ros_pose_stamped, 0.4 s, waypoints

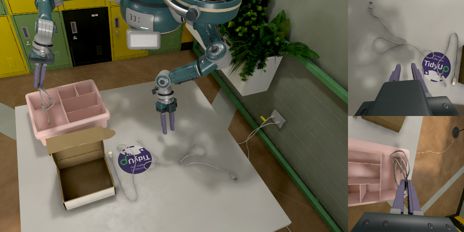R 459 -276 1003, 36 -10 -93, 72 -60 35, 7. L 330 244 872, 23 26 -94, 87 -48 8, 29. Camera 1058 471 1762, -66 -19 -72, -38 92 10
right_pose: {position: {x: 0.4593, y: -0.2761, z: 1.0030}, orientation: {x: 0.883, y: 0.429, z: 0.143, w: 0.129}}
right_gripper: {position: 0.0069}
left_pose: {position: {x: 0.3299, y: 0.2438, z: 0.8716}, orientation: {x: -0.843, y: -0.507, z: -0.169, w: 0.054}}
left_gripper: {position: 0.0291}

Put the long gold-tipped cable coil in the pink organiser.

right_pose: {position: {x: 0.4349, y: -0.3051, z: 0.8475}, orientation: {x: 0.884, y: 0.430, z: 0.139, w: 0.123}}
right_gripper: {position: 0.0078}
left_pose: {position: {x: 0.3757, y: 0.1650, z: 0.8076}, orientation: {x: -0.839, y: -0.510, z: -0.173, w: 0.077}}
